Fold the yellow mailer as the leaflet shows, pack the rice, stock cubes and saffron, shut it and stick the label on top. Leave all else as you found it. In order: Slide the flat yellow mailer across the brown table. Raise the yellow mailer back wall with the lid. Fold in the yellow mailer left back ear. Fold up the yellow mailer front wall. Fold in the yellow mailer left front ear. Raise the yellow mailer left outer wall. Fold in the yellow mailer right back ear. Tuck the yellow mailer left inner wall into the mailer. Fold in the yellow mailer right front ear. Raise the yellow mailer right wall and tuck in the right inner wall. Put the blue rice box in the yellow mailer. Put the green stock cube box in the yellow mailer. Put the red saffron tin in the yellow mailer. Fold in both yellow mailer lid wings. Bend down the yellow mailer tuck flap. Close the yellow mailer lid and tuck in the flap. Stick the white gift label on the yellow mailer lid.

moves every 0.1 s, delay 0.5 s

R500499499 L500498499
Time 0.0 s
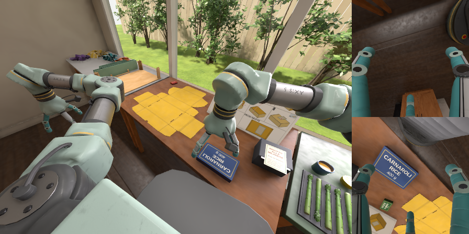C543 R533587308500600500412500548142t500418647i571541647m429541647e597534279 L369600346500600500588500452142t500582647i571459647m429459647e438553344 E529543

hold
L500498498499500501500
L500497496498501501500
L500495493495502502500
L499493491493503503500
L499492489490504504500
L498490487488505506500
L498488485485506507500
L498484483483506508500
L499481482481506508500
L500478481478506509500
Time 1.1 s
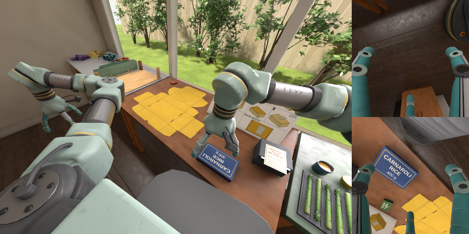C543 R533587308500600500412500548142t500418647i571541647m429541647e597534280 L369599345498600495587499451142t500582647i571459647m429459647e438554344 E529543

L501474481476507510500
L503470481473507511500e511522498
L505465483471507512500e511524497
L509461484468506513500e512526496
L513456487466505515500e512528495
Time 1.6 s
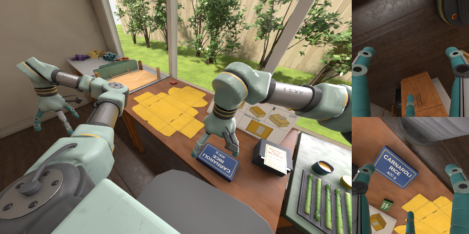C543 R533587308500600500412500548142t500418647i571541647m429541647e597534279 L368594339488596476583496445142t500582647i571459647m429459647e440559344 E529543

L518453491464504516500e513531493
L525450496462503518500e512533492
R501499498 L533448501461502519500e512535490
L543448507460501521500
L553450513460499523500
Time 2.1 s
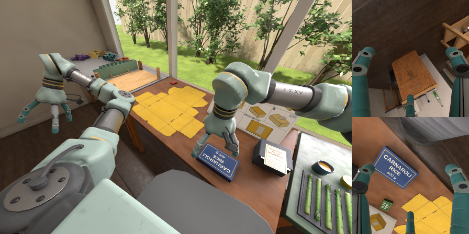C543 R533587308500600500412500548142t500418647i571541647m429541647e597534280 L369580330469575441579486440142t500582647i571459647m429459647e445570343 E529543

L564455519461498525500
L574462524463497526500
L583471526466497527500
L589480526470498527500
L591489523476500525500
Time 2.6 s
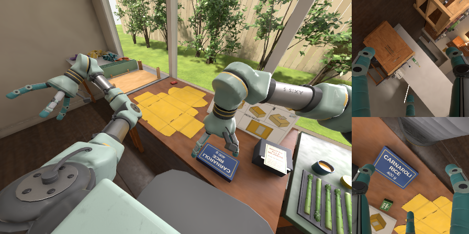C543 R533587308500600500412500548142t500418647i571541647m429541647e597534279 L378561329454532417581476446142t500582647i571459647m429459647e449581339 E529543

L590495518482503522500e517525483
L585498512489507518500e518519486
L577497507494512514500e517513489
L565494503500518511500e519506494
L551489503504526509500e518501498
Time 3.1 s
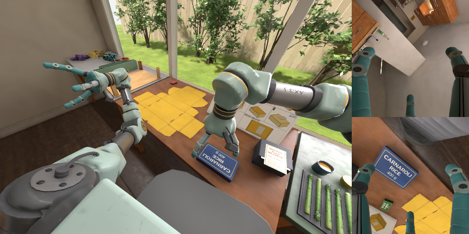C543 R533587308500600500412500548142t500418647i571541647m429541647e597534279 L411544340457467416590485460142t500582647i571459647m429459647e455600330 E529543

L537484506508535509500e516496502
L526479514511544511500e511493505
L518476525514553514500e505491506
L517474539516562519500e499490507
L520473552518570522500e492491507
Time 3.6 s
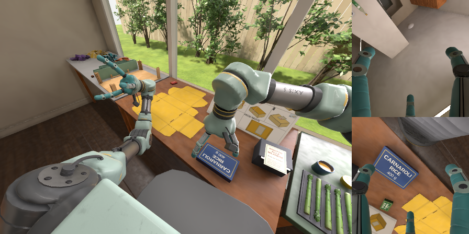C543 R533587308500600500412500548142t500418647i571541647m429541647e597534279 L443543346455447428585499448142t500582647i571459647m429459647e462606326 E529543

L531474564519578523500e487492507
L545479572518585522500e482494506
L562488576515590518500e478493506
L577502575510591513500e475494505
L586517569502589508500e473494504
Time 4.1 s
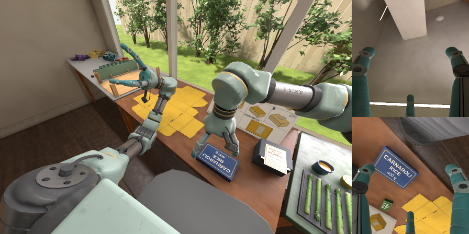C543 R533587308500600500412500548142t500418647i571541647m429541647e597534280 L451535356426445460532524408142t500582647i571459647m429459647e463603328 E529543

L586532561493583503500e472497502
L578542552485574500500e470498499
L564547543479564499500e469500497
L548545534477553498500e468501496
L532538527478545498500e468502494
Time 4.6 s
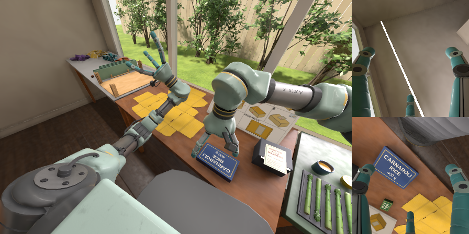C543 R533587308500600500412500548142t500418647i571541647m429541647e597534280 L473529387440427533424538447142t500582647i571459647m429459647e455600330 E529543

L518529520480538499500e469503493
L506516515484532499500e469502492
L497504508488529500500e469502491
L490493502493526500500e470501491
L486482495498524501500e470500491
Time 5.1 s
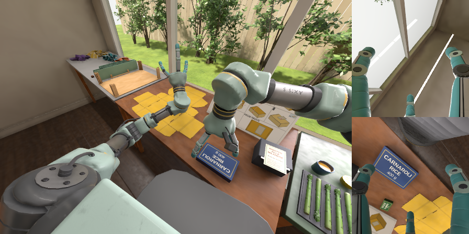C543 R533587308500600500412500548142t500418647i571541647m429541647e597534280 L500544408492438578409536519142t500582647i571459647m429459647e445600330 E529543

L483474488503523503500e471498491
L483468482508522505500
L483464478512521507500
L486464474515520509500
L489467472517518513500
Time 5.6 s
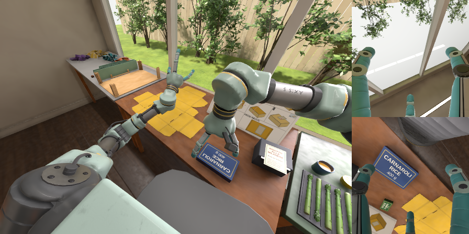C543 R533587308500600500412500548142t500418647i571541647m429541647e597534280 L505552414533457584428546552142t500582647i571459647m429459647e431601326 E529543

L492472471518517517500
L494479472518515521500
L495487474517514524500e478477501
L494497477515513527500e479475502
L492506482513511530500e480473502
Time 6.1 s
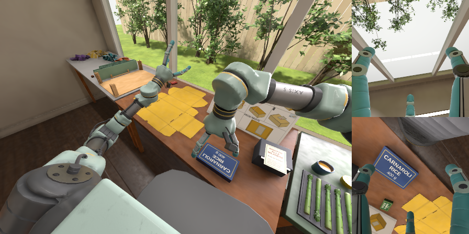C543 R533587308500600500412500548142t500418647i571541647m429541647e597534280 L499540407559451565443532576142t500582647i571459647m429459647e418596323 E529543

L489515487510509533500e480472501
L485521491507507534500e481471501
L482526494504505534500e483472500
L478529496500504533500e485473500
L477531497496503532500e488474501
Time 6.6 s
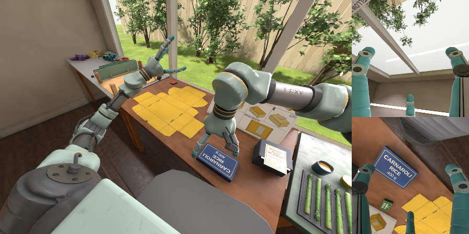C543 R533587308500600500412500548142t500418647i571541647m429541647e597534279 L498534397581459542454501589142t500582647i571459647m429459647e410589323 E529543

L476532497493503531500e492476503
L478532495489502529500e495478504
L482532493486502527500e499479506
L488531491483501525500e505483509
L494530488481501524500e511484513
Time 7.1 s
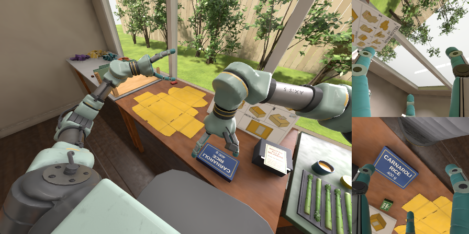C543 R533587308500600500412500548142t500418647i571541647m429541647e597534279 L492544393595496531469474592142t500582647i571459647m429459647e402578322 E529543

L502529485479501523500e516487515
L508526483479501521500
L513522482479500520500
L515517481481499519500
L515512481482498519500
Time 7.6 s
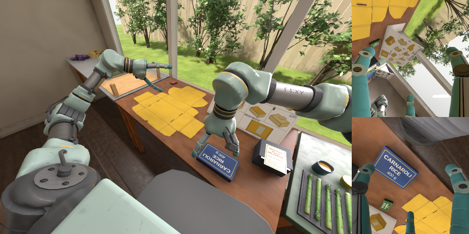C543 R534587308500600500412500548142t500418647i571541647m429541647e597534279 L483560391588541524483481597142t500582647i571459647m429459647e400568324 E529543

L514508482484497518500
L512505483485497518500
L510503485487496517500
L508501486489495517500
L506499487490494516500
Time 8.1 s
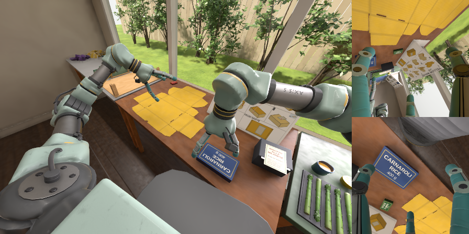C543 R533587308500600500412500548142t500418647i571541647m429541647e597534279 L486571385572569508485505599142t500582647i571459647m429459647e407562331 E529543

L505496487492494516500
L503495488493493515500
L503494489494493514500
L501494491495493513500
L501493492495493511500
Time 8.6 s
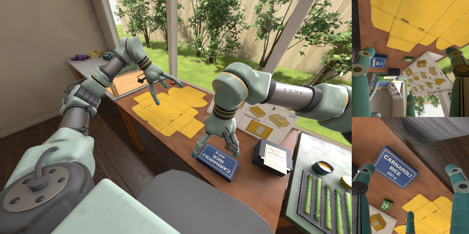C543 R533587308500600500412500548142t500418647i571541647m429541647e597534279 L490574379556583497478519596142t500582647i571459647m429459647e414557335 E529543

L500492493496494510500
L500492493497494509500
L501493494498495508500
L500494494498495507500
L500494495499496506500
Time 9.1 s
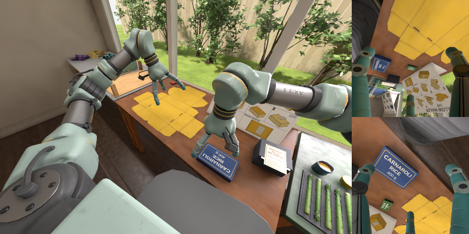C543 R533587308500600500412500548142t500418647i571541647m429541647e597534279 L490573375538592492465522591142t500582647i571459647m429459647e420550339 E529543

L500495496499496505500
L500496497500497504500
L500497497
hold
hold
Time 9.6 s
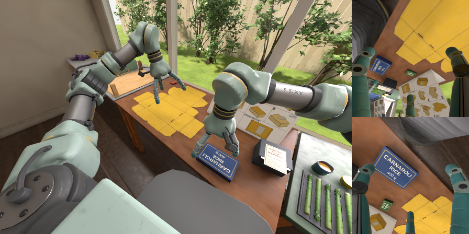C543 R533587308500600500412500548142t500418647i571541647m429541647e597534279 L490571373526596490454521586142t500582647i571459647m429459647e424544340 E529543

hold
hold
hold
L501497497
hold
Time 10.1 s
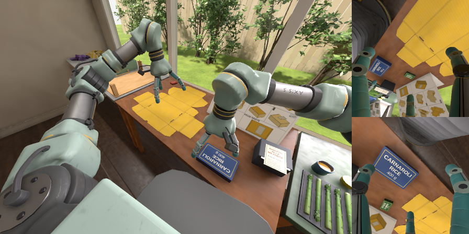C543 R533587308500600500412500548142t500418647i571541647m429541647e597534279 L490570372522597491450520584142t500582647i571459647m429459647e425543340 E529543

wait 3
B500502500
B500506498
B500513497
B499520495
B499528494
B499534492
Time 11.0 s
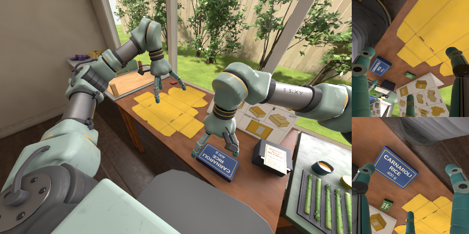C543 R533587308500600500412500548142t500418647i571541647m429541647e597534280 L490570372522597491450520584142t500582647i571459647m429459647e425543340 E529543

B499541490
B499546489
B499552488
B499556487
B498561485
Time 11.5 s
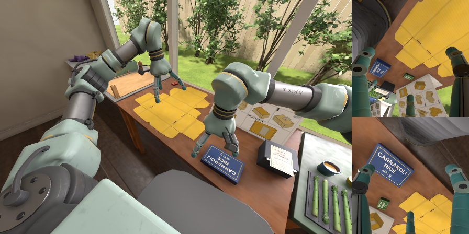C543 R533587308500600500412500548142t500418647i571541647m429541647e596534280 L489570372522597491450520584142t500582647i571459647m429459647e424543340 E529543

B498564484
B499568484
B499570484
B499573483
B498573482
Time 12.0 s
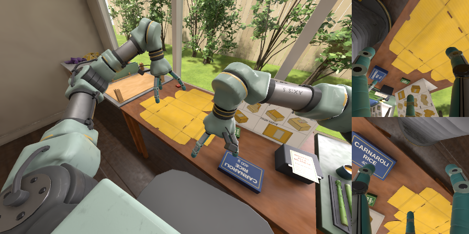C543 R533587308500600500412500548142t500418647i571541647m429541647e596534280 L489570372522597491450520584142t500582647i571459647m429459647e424543340 E529543

B499574482
B499573483
B499573483
B498571483
B498568483
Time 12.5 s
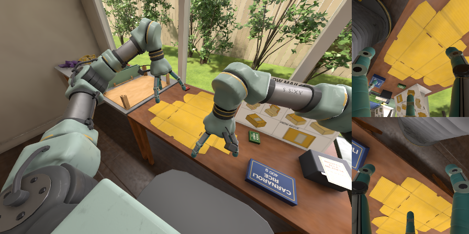C543 R533587308500600500412500548142t500418647i571541647m429541647e600534279 L489570372522597491450520584142t500582647i571459647m429459647e427543338 E529543

B499565484
B499562486
B499558487
R500499499 B499553488
B499547488
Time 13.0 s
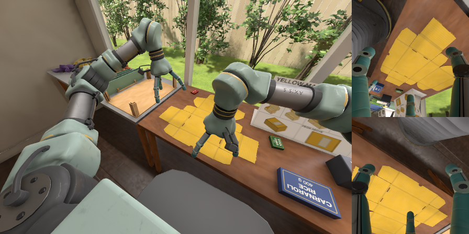C543 R533587308500600500412500548142t500418647i571541647m429541647e600534278 L490570372523597490450520584142t500582647i571459647m429459647e427542338 E529543

B499541490
B499535491
B499529493
L501498498 B499522495
B499515497
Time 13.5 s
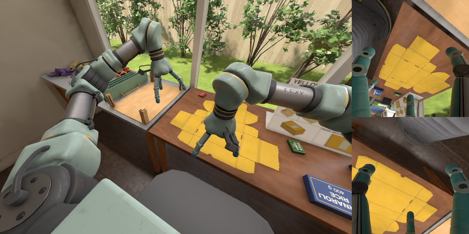C543 R534587308500600500412500548142t500418647i571541647m429541647e598534279 L490570372523597490450520584142t500582647i571459647m429459647e426542340 E529543

B500508498
hold
hold
hold
hold
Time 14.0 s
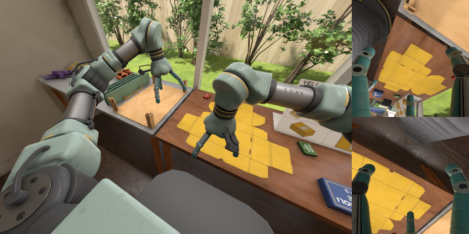C543 R534587308500600500412500548142t500418647i571541647m429541647e598534279 L490570371523597490450520584142t500582647i571459647m429459647e426542340 E529543

hold
hold
hold
hold
E497500
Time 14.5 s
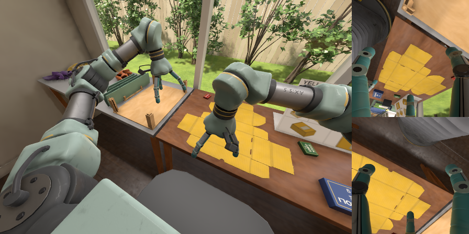C543 R533587308500600500412500548142t500418647i571541647m429541647e597534280 L490570372522597491450520584142t500582647i571459647m429459647e424542340 E529543

E478503
E448506
E416510
E399512
E404512
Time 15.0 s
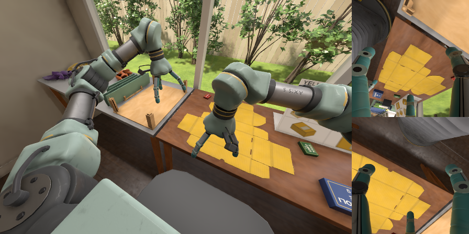C543 R533587308500600500412500548142t500418647i571541647m429541647e597534280 L489570372522597491450520584142t500582647i571459647m429459647e424542340 E529543

E431508
hold
hold
hold
hold
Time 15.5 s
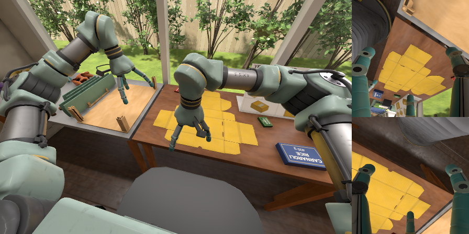C545 R501586315500600500401500513142t500418647i571541647m429541647e571533311 L438569359524597499423520561142t500582647i571459647m429459647e389541306 E508545

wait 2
R514499515501499503500t500502500i498499500m502499500 L517506507
R527500531503498505500t500504501i494497502m506497502 L534513516
R540501546504497507500t500515504i480489505m520489505 L550520524
R545502551504496508500t500504500i497498500m503498500 L556521527
R545501551504496508500i501500498m499500498 L555521527
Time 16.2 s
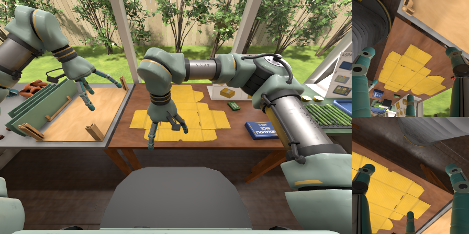C546 R489585315500600500400500500142t500418647i571541647m429541647e559533320 L421568349524597503416520550142t500582647i571459647m429459647e379541291 E500546

R544501550505496508500t500497497i505503496m495503496 L554521526
R543501550505497508500t500501499i501500498m499500498 L553522526
R544502550505497508500t500504499i498499499m502499499 L554522526
R545503551505497509500t500505500i498499500m502499500 L555522526
R545503551505497508500t500510501i489494502m511494502 L555521526
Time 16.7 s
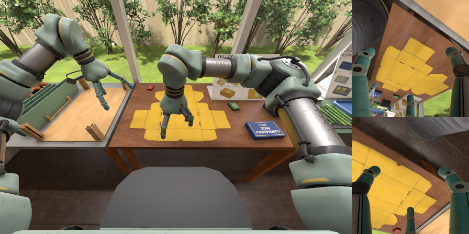C546 R499586327494600503400494497121t500428649i558534650m442534650e572534319 L433573356524597502416520550142t500582647i571459647m429459647e387544299 E500546

R545503551505496508500t500502500i497499500m503499500 L554522526
R544503551505496508500t500502500i497498500m503498500 L550523526
R544503552505496508500i499499499m501499499 L534528529
R544504551505497508500t500503499i498498499 L516531530
R544504551505497508500t500503500i497498500m503498500 L502525523
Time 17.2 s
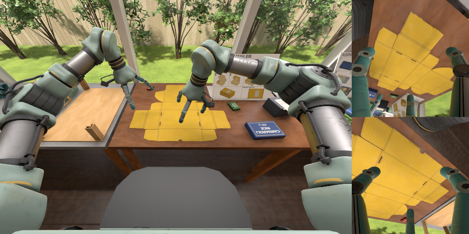C546 R517587350481598508402481491125t500430647i561535647m439535647e592540313 L456584368524597502416520550142t500582647i571459647m429459647e407550312 E500546

R542505550505497508500t500508500i494496500m506496500 L498515512
R537510542504498506500t500511500i490494500m510495500 L498504503
R531515533t500510500i490495500m509495500
R526520525t500507500i490495500m510495500 L499498499500500500500
R523521521501500500500t500505500i491495500m510494500
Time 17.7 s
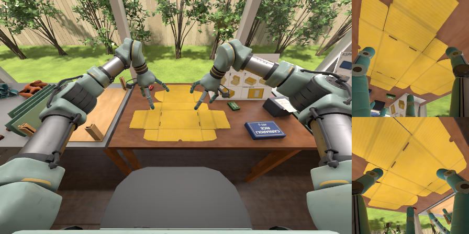C546 R534589371469594512406471484112t500435647i555531647m445532647e598544310 L471595380524597502416520550142t500582647i571459647m429459647e425553318 E500546

R517516514501500500500t500505500i496498500m504498500
R509508507t500506500i496497500m504497500
hold
Rt500505500
Rt500502499i497498499m503498499
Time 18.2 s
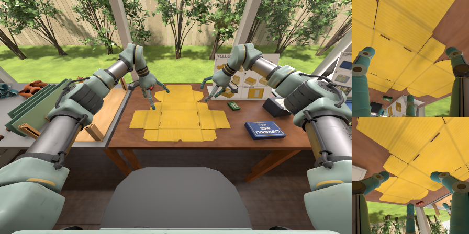C546 R548594387462591515408465481086t500447647i543525647m457525647e594548312 L471597382524597502416520550142t500582647i571459647m429459647e426553318 E500546

Rt500509499i488494498m512494498
Rt500502500i497499500m503498500
Ri502502500m498502500
R499497497 L498499498
hold
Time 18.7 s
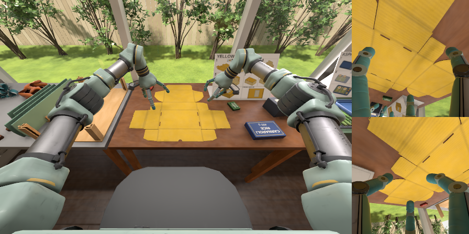C546 R551598390462591516408465480072t500455647i538521647m462522647e593549312 L471597382524597502416520550142t500582647i571459647m429459647e426553318 E500546

Rm498501500
R499498498
hold
hold
R499500498 L500501498e506505501
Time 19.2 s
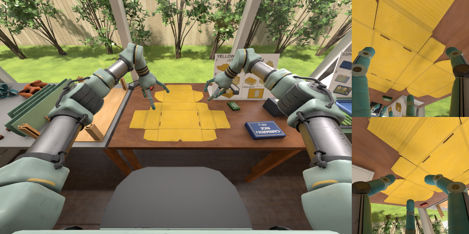C546 R551598390462591516408465480068t500457646i536521646m464521646e593548312 L471597382524597502416520550142t500582647i571459647m429459647e426553318 E500546

R499506498e494509503 L500507498e506511501
R499516498e494518503 L500516498e506520501
R500526498e494527503 L500525498e505526501
R500531499e495531502 L499531498e504530501
R500530499e495531502 L499531498e504530501
R499525498e495528502 L499526498e504527501
R499517498e495522503 L499517498e504520501
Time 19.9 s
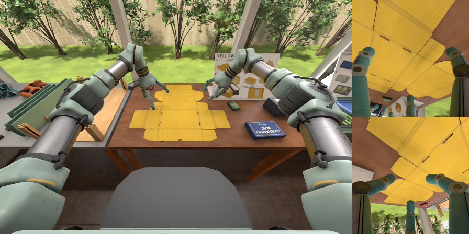C546 R551598390462591516408465480069t500457646i537522646m463522646e593549312 L470598382524597502416520550142t500582647i571459647m429459647e426554318 E500546

Le505511502
hold
hold
hold
hold
